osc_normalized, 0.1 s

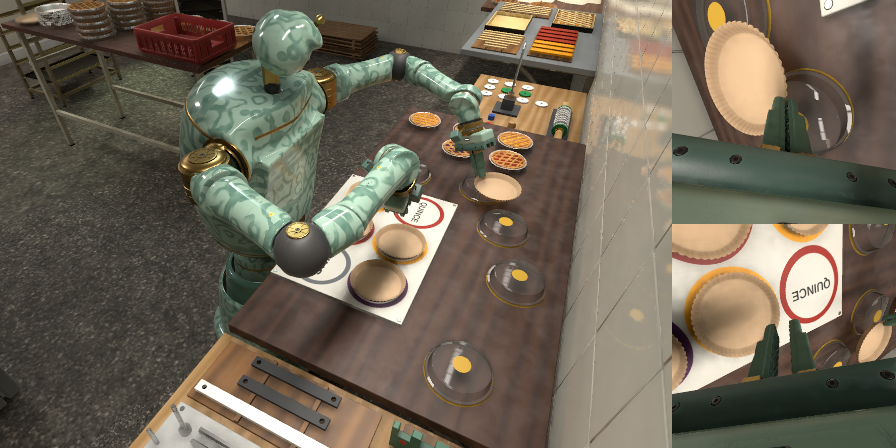R 447 32 128, 1 51 -86, -2 86 51, 13. L 576 332 82, 44 -24 -87, -76 43 -50, 2. Base. Camera 659 -783 790, -33 67 -66, 90 45 0

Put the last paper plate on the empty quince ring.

[0.000, 0.000, 0.000, 0.000, 0.000, 0.000, 0.76, -0.119, -0.086, -0.010, 0.001, 0.000, -0.164, 0.92, 0.000, 0.000, 0.000]
